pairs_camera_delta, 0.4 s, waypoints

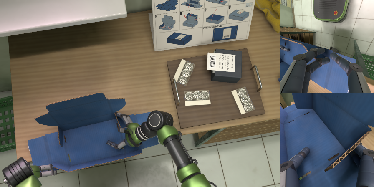R -110 146 1335, -75 -10 65, 23 -97 11, 93, tips 0 -55 145, 12 55 146, -12 56 146. L -353 304 1283, 45 13 89, -87 31 39, 7, tips 0 16 145, 12 -15 147, -12 1 140. Base. Camera 1354, 0 -27 -96

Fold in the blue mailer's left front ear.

R: position x=+0 y=+1 z=+12 rotation rx=+1.2 ry=+1.1 rz=+0.3 grip=-1 thumb thumb_x=+0 thumb_y=-1 thumb_z=+1 index index_x=+0 index_y=-1 index_z=+0 middle middle_x=+0 middle_y=-2 middle_z=+0 | L: position x=+49 y=-50 z=+8 rotation rx=-0.6 ry=+0.6 rz=-0.4 grip=+14 thumb thumb_x=+0 thumb_y=+0 thumb_z=+0 index index_x=+0 index_y=+0 index_z=+0 middle middle_x=+0 middle_y=-29 middle_z=+10 | base forward=+0 left=+0 turn_left=-0.1
